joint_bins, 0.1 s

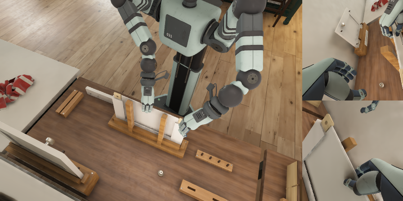R joints 124 -5 55 101 32 14 -21, 481 125 264, 8 5 -100, 78 61 10, 0, tips 16 38 103, 14 50 104, 3 47 105, -11 46 102. L joints 153 11 -35 103 -44 -22 -38, 503 331 368, -1 -1 -100, -87 50 0, 35, tips 13 -16 104, 17 -63 105, 3 -63 106, -10 -63 102. Torso joints 816. Base. Camera 865 418 1007, -47 -35 -81, -64 77 4

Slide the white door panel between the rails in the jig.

126 127 127 128 127 130 128 0 128 128 128 128 128 128 128 128 128 128 128 128 128 128 128 128 128 128 128 110 128 128 128 128 128 128 128 128 128 128 128 128 128 128 128 128
